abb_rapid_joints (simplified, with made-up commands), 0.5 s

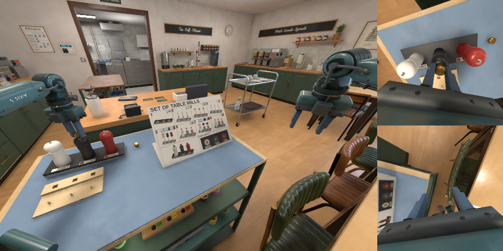R joints 114 41 -102 71 -82 93 50, 578 -303 1079, 16 -6 -98, -37 -93 0, 62. L joints 115 72 -109 66 -85 97 5, 447 574 1008, 0 -1 -100, 21 -98 1, 24. Torso joints 359. Base. Camera 117 19 1311, 84 18 -51, 21 -98 0
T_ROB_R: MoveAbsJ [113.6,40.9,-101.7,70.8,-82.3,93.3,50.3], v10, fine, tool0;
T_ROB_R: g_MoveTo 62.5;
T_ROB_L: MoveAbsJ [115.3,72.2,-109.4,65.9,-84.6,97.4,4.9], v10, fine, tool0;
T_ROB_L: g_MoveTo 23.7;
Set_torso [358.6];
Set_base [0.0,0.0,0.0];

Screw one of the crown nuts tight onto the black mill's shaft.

T_ROB_R: MoveAbsJ [113.7,40.9,-101.6,70.7,-82.3,93.4,50.3], v10, fine, tool0;
T_ROB_L: MoveAbsJ [115.6,72.3,-109.6,66.0,-84.5,97.3,-59.1], v10, fine, tool0;
T_ROB_L: g_MoveTo 0.0;
Set_torso [357.4];
